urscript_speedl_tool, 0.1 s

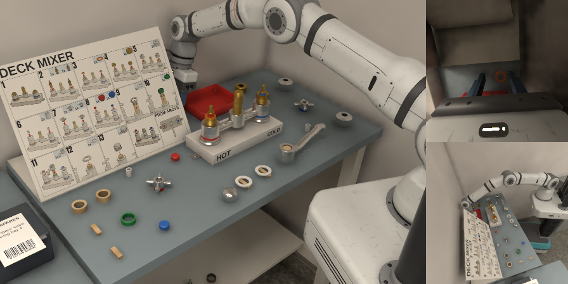R -86 700 1194, -17 97 -15, -65 1 76, 53. Camera 725, 2 57 82, 100 -4 0

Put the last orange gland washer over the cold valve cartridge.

speedl(in_tool([-0.014, -0.011, 0.041, 0.00, 0.00, 0.00]), a=5)
rq_move(132)
